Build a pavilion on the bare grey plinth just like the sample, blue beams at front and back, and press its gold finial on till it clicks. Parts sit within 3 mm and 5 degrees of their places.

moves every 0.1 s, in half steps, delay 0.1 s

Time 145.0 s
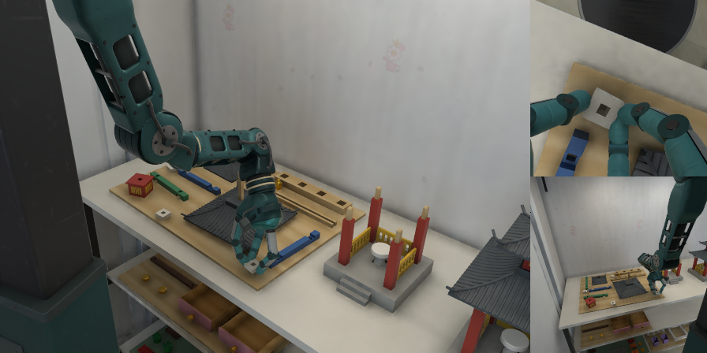C530 R493674465481597485437500578017t500463652i506504653m495503653e449594443

R566418502498492499500t500509497i486492491m513492491
R579420504498492499500t500510497i485491490m514492491
R580424505500492500500i484491489m515491490
R583428504500492500500t500507499i488493493m511494494
R583428504500490500500
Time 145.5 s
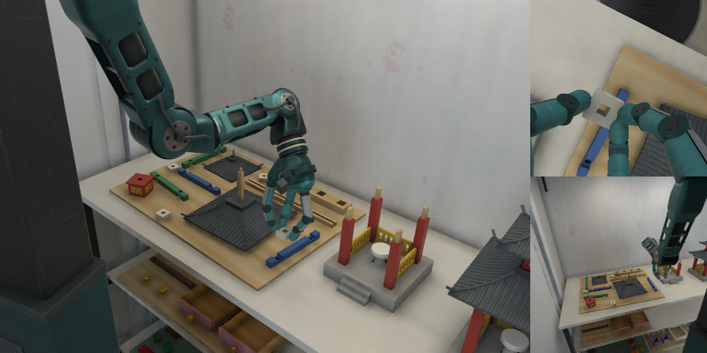C530 R509654466483597484432500574017t500463652i506504653m495503653e456592447

R583428504498490499500t500507498
R583432504499492497500
R579444504501492498500
R571462502500492500500
R547492501
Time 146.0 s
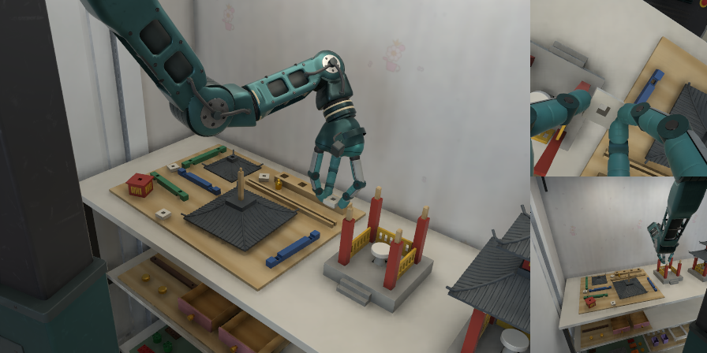C530 R534635467484597483426500567017t500463652i506504653m495503653e475582454

R524516501
R506516501501498498500i487493492m512493492
R500506500i488493493m511494493
hold
hold
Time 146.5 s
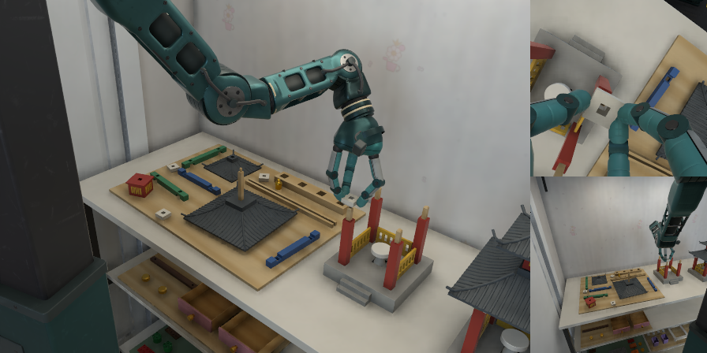C530 R539637467485597482425500566017t500463652i506504653m495503653e478580455

R502502501
R502506501502500501500
R500508500
R500508500
R498510499
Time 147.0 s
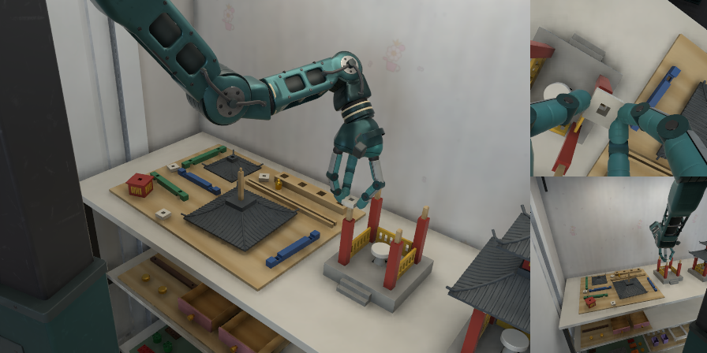C530 R539638467485597483425499566017t500463652i506504653m495503653e478580454

R500512500
R500518500
R500520500
R498524499
R500524500
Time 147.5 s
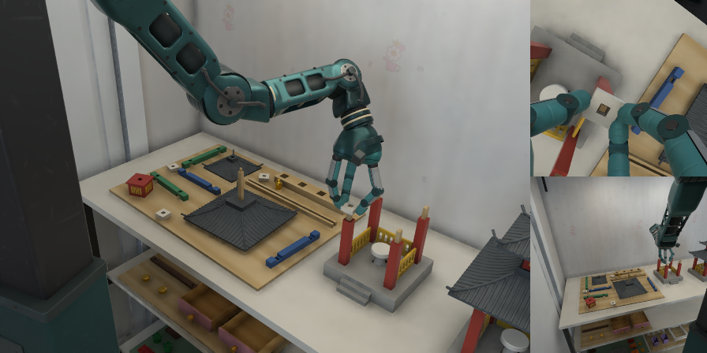C530 R539642467485597483425499566017t500463652i506504653m495503653e478580455

R500516500
R500510500
hold
hold
hold
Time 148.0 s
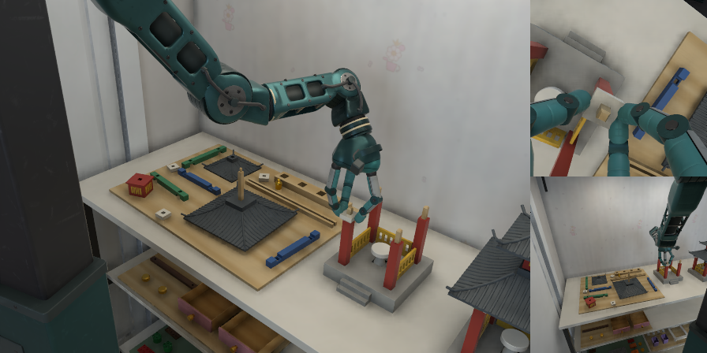C530 R539646467485597483425499566017t500463652i506504653m495503653e478580455

Rt500492500
hold
Rt500491500
Rt500494500
Rt500498500
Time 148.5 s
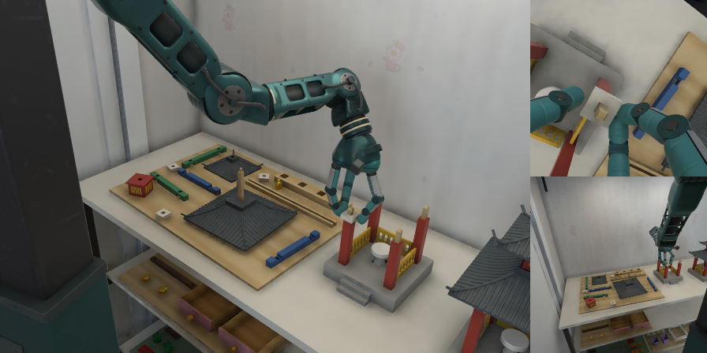C530 R539646467485597483425499566023t500454652i506504653m495503653e478580455

Rt500501500
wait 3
R498500504
R496498504
R496484504
R497468501
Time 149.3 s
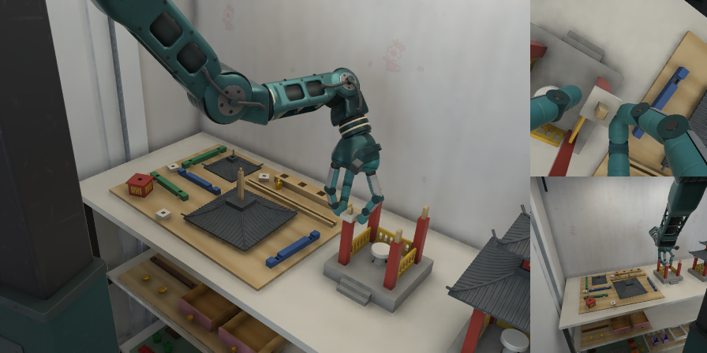C530 R538646467485597483425499566023t500454652i506504653m495503653e478580455

R500460500
R500462500
R500476500
hold
R500500500
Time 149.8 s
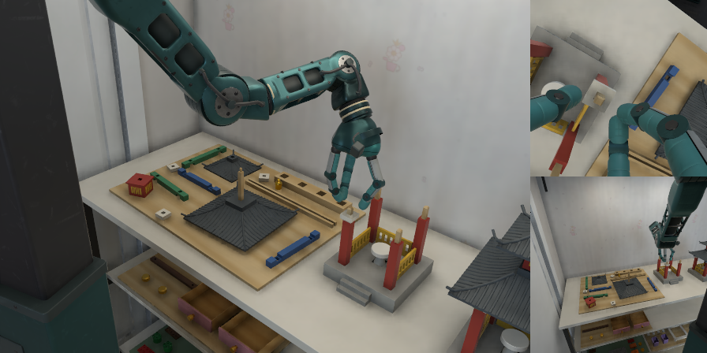C530 R538637468485597483425499566023t500454652i506504653m495503653e477581455

hold
Rt500507500i503502500m498501500
Rt500503502
Rt500503502i503502500
Rt500503502i503502500
Rt500503502i503502500
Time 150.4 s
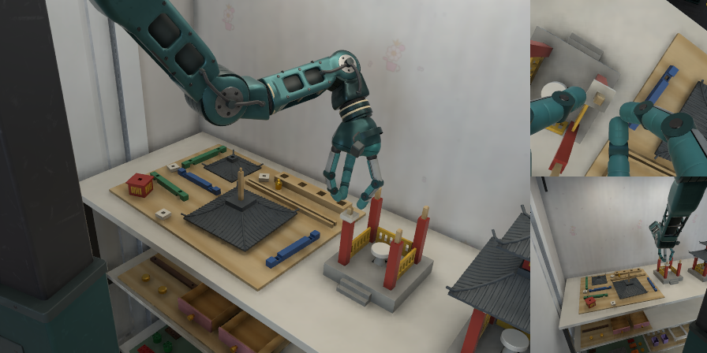C530 R538637468485597483425499566024t500458654i509505654m493504653e477581455

Rt500504502i503502500
Rt500504502i503502500
Ri503502500
Rt500505501i503502500
Rt500506501i503502500
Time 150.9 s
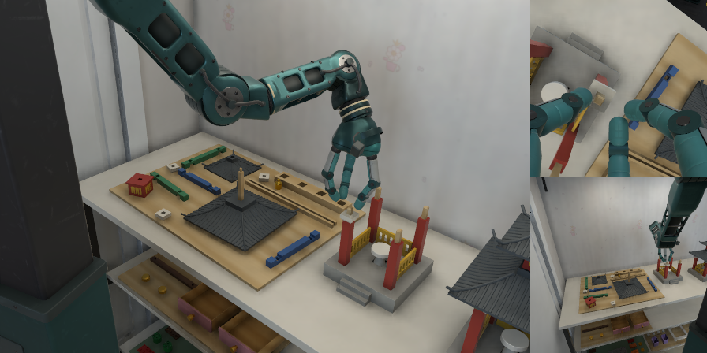C530 R538637468485597483425499566024t500464657i514508653m493504653e477581455

Rt500507500i503502500
Rt500508499i503502500
Rt500509499i503502500
R497498501t500509499i503502500
R482490509501498498500t500508498i503502499
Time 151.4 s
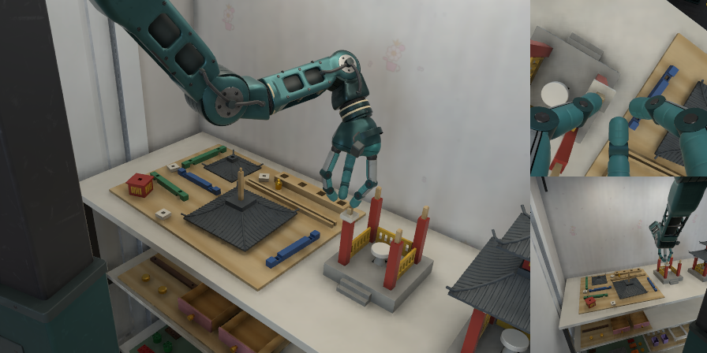C530 R538637468485597483425499566019t500476656i518511653m493504653e477581455

R463484520503494499500t500509498i503502500
R435494532503490499500t500509498i503502500
R414510542505486498500t500508498i503502499
R402522547506484496500t500506498i503502499
R402526547505484498500i503502500
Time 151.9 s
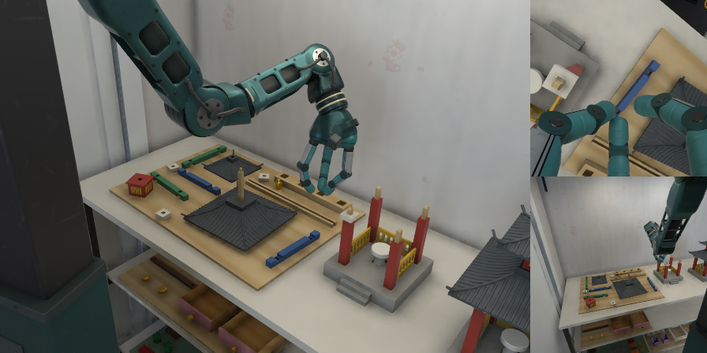C530 R523637475488598485419499559013t500489653i522513652m493504653e462589452

R404528548505484498500i505503500
R404530548507484499500
R404530548507484499500i505503500
R405528546505486498500i505503501
R404526548505486498500i505503501
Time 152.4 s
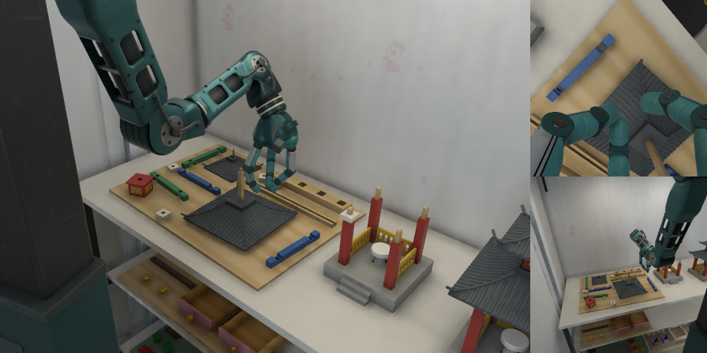C530 R496645489493599489411499546017t500491653i529517652m493504653e447594448

R404528548507484499500i505503500
R405528546507484499500i505503500
R405528546507484499500i505503500
R404528548507484499500i505503500
R404528548505484498500i505503500
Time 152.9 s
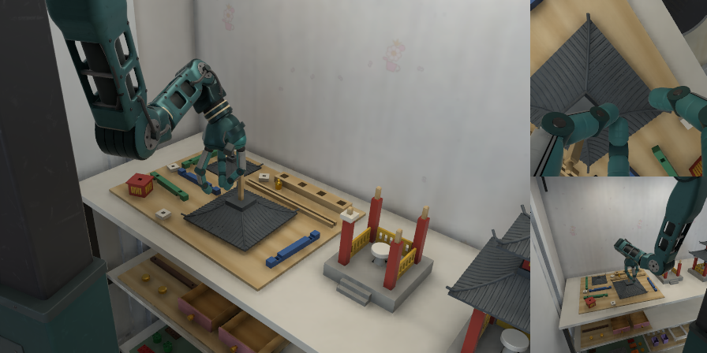C530 R470652502497600494405499532023t500491653i536521653m493504653e438595447

R406528549505486498500
R407528547507486499500
R410532546507486499500
R419536540504486500500
R449536526504490500500
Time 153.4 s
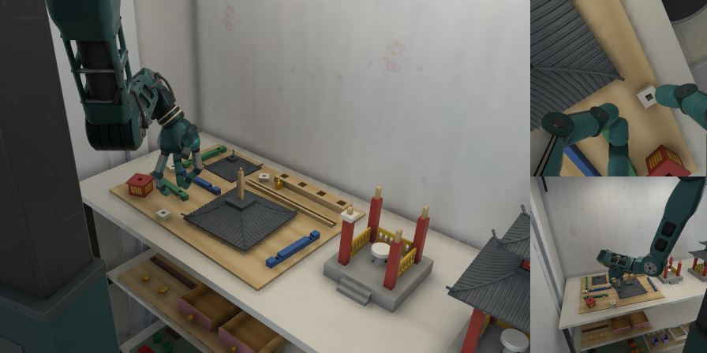C530 R445660514500600499402501518026t500491653i540523653m493504653e432593454

R479536512
R494522504
R500506500
hold
hold
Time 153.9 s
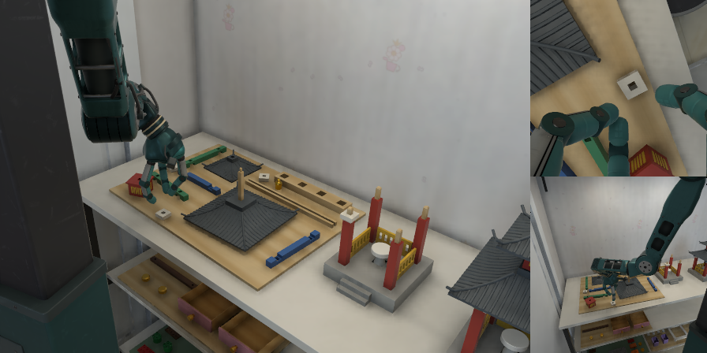C530 R440666517500600500401500515026t500491653i540523653m493504653e431592456

R502516501
R502532501
R502542501499500502500
R502546501
R501542498
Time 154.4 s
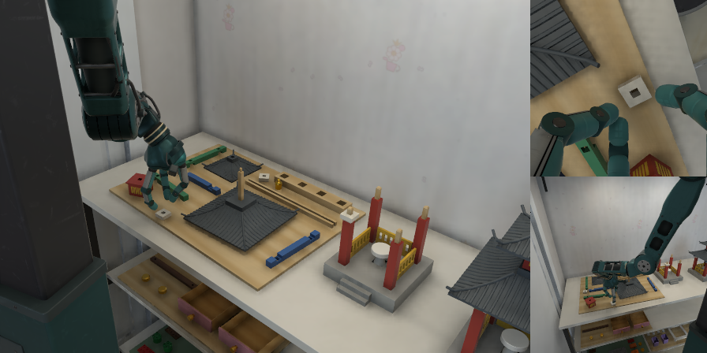C530 R440672517500600500401500515026t500491653i540523653m493504653e431591458

R500534500
R497520496
R496508496
R496502496
hold
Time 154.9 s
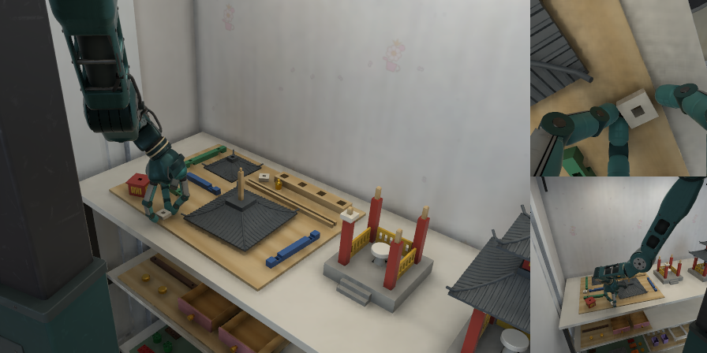C530 R440680516500600500401500515026t500491653i540523653m493504653e430590462

hold
hold
Rt500505500i495497500m504498500
hold
hold
Ri495497500
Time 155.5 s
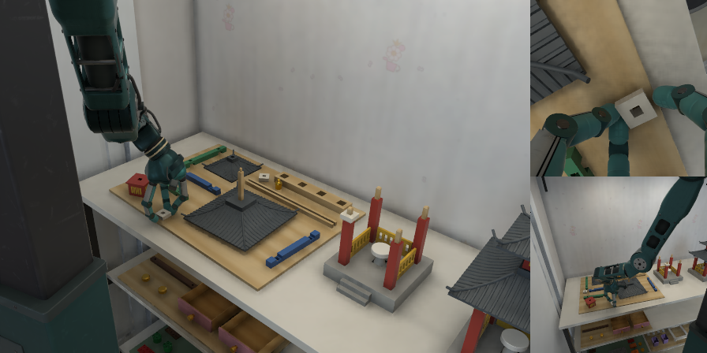C530 R440680516500600500401500515021t500492654i536521653m494504654e430590462

Ri495497499
Ri495497499
Rt500506497m507496496
Rt500511495i491495498m512493493
Rt500514492i486492496m517490489
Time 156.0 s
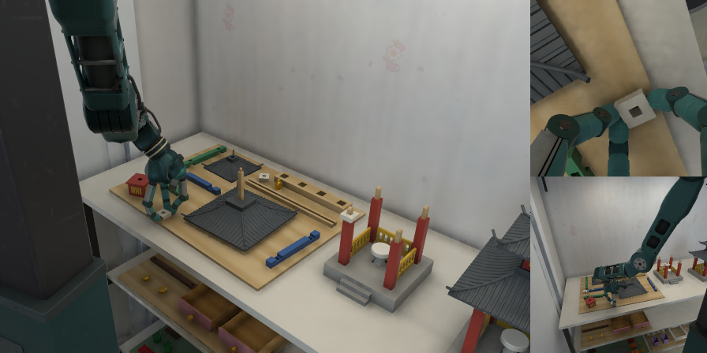C530 R440680516500600500401500515019t500493654i533519653m494504654e430590461

Rt500514492i486492495m517490488
Rt500514492i486492495
R500496500m517490489
R504486497
R520468487
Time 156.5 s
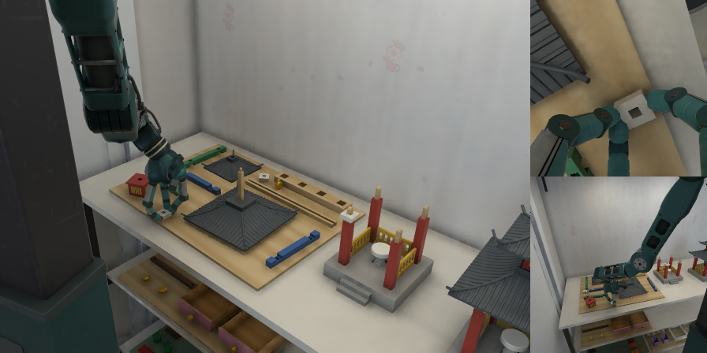C530 R440679516500600500401500515016t500494653i532518652m494503654e430591460

R538454474
R559452458
R577456449500502500500
R586460449
R590464454500502500500
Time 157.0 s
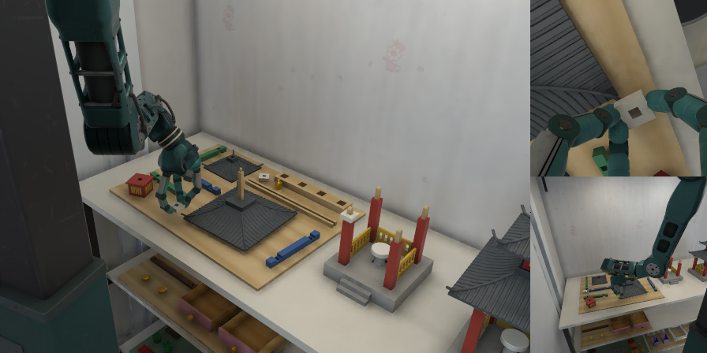C530 R454668507499600500401499516016t500494653i532518652m494503654e435595444

R590466458
R590464462
R593464466501502498500
R595464467
R595464471
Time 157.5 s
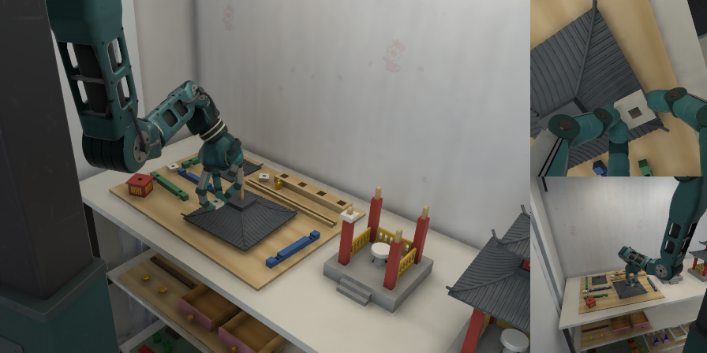C530 R479658496498600501402498518016t500494653i532518652m494503654e438596438

R598464475499502497500
R598464478
R596464479
R596464479
R598464479500502500500
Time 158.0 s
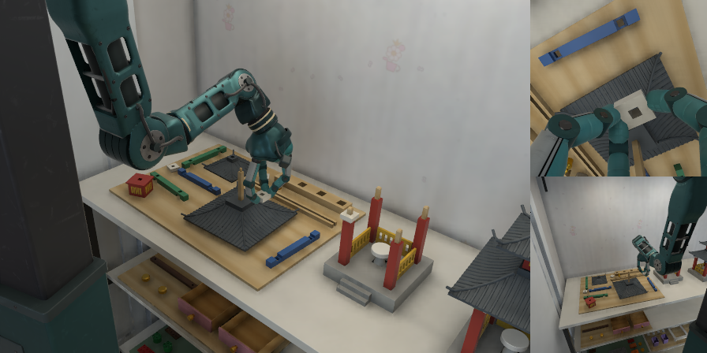C530 R505648489499600500402499518016t500494653i532518652m494503654e447595443

R598462482
R597462486501502498500
R598464488
R600464492
R599464498500502500500
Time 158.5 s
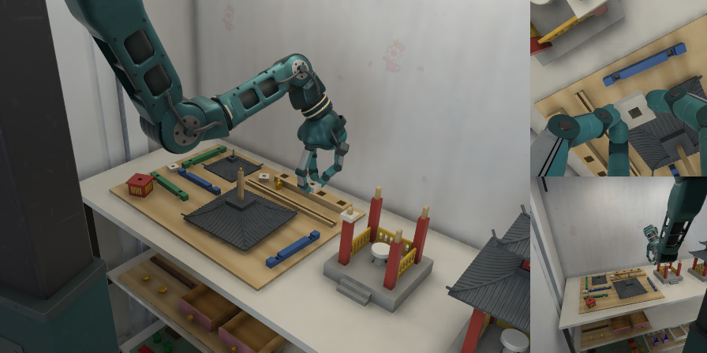C530 R532638485499600501402498520016t500494653i532518652m494503654e465588450

R600464501
R597466506501502498500
R594472509
R573486510
R547498508
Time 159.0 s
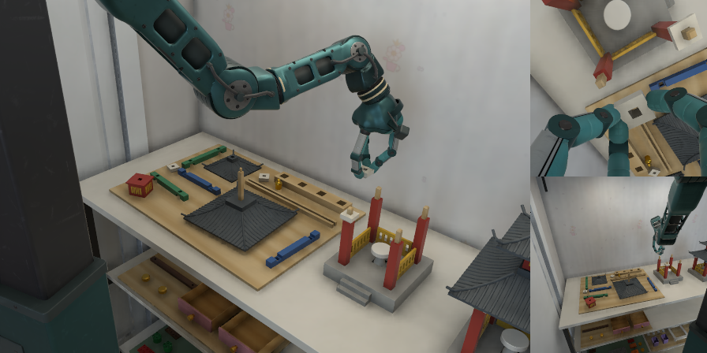C530 R559630486498600501402498521016t500494653i532518652m494503654e486573457

R522502504
R506500501
R500500500
hold
hold
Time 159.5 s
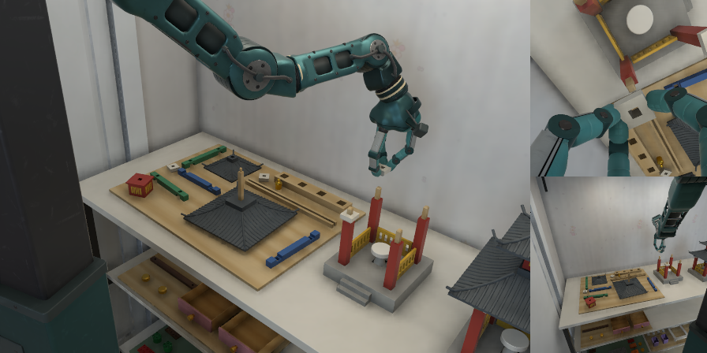C530 R563630487499600501402499521016t500494653i532518652m494503654e489570458

hold
hold
Re501508503
Re502514501
R500498500e502516501
Re502518501
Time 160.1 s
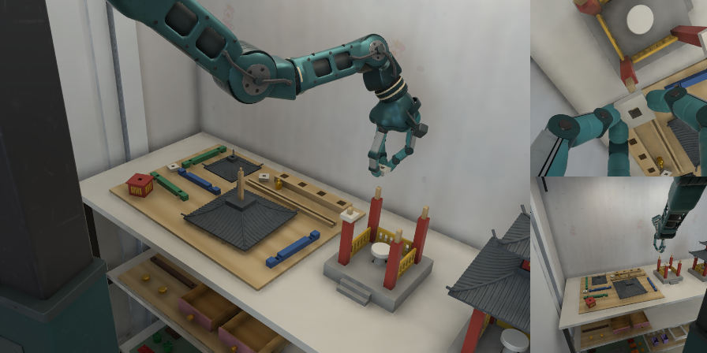C530 R563630487499600501402499521016t500494653i532518652m494503654e488573458

Re502520501
Re503524504
Re503524504
Re503526504
Re504528504
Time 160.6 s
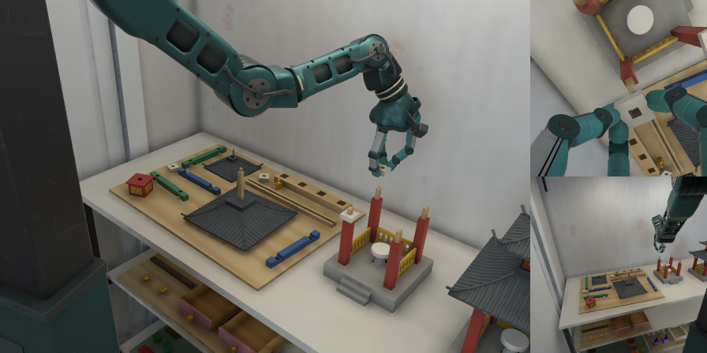C530 R563630487499600501402499521016t500494653i532518652m494503654e489578458

R500498500e504530504
Re506530505
Re506530505
Re506530505
R500500500499502502500e508528506
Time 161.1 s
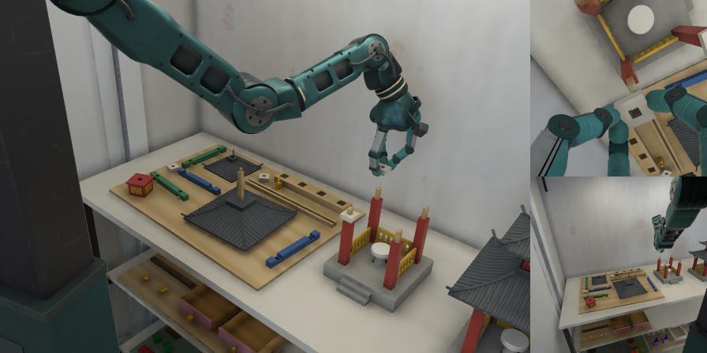C530 R563630487499600501402499521016t500494653i532518652m494503654e490588459

Re508528506
Re508530506
Re509532504
Re509532504
Re511530505
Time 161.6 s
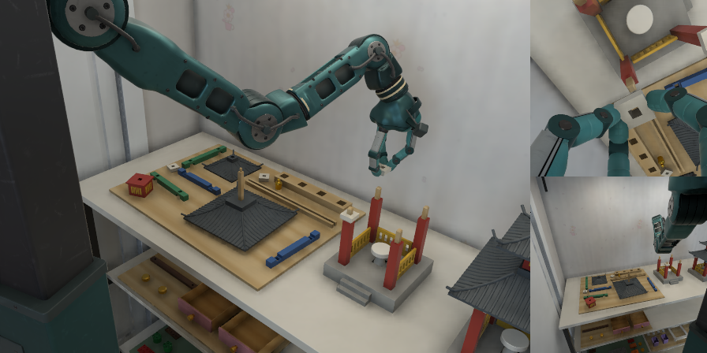C530 R563630487499600501402499522016t500494653i532518652m494503654e493596461

Re510528507
Re510526507
Re510526507
Re510526507
Re510524507
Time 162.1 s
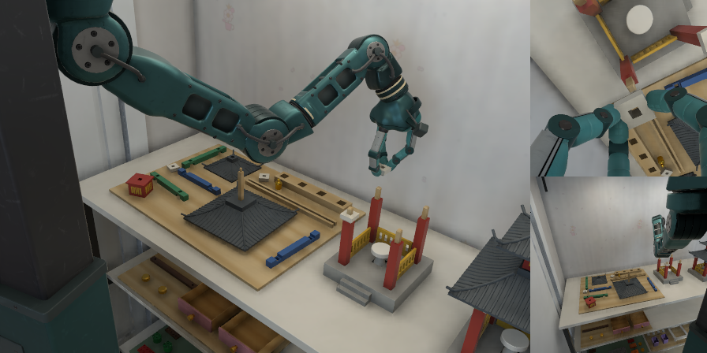C530 R563630487499600501402499522016t500494653i532518652m494503654e495602462

Re510524507
Re510522507
Re510522507
Re510520507
Re510520507
